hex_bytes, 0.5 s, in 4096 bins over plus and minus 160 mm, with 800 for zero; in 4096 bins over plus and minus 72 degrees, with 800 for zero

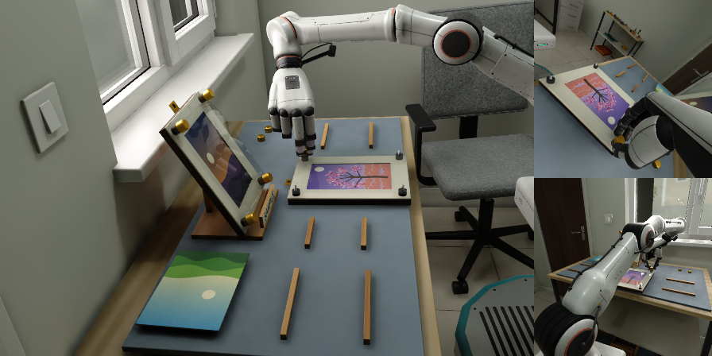R 37 560 1220, -1 100 2, 0 2 -100, 13, tips 21 48 177, 33 81 178, 9 83 178, -14 61 80, -31 59 72. Base. Camera 632, -5 47 88, 99 10 0

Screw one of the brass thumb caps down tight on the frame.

7F8808801804813C3DFFF800800800800800800800800800800800800800800800800800800
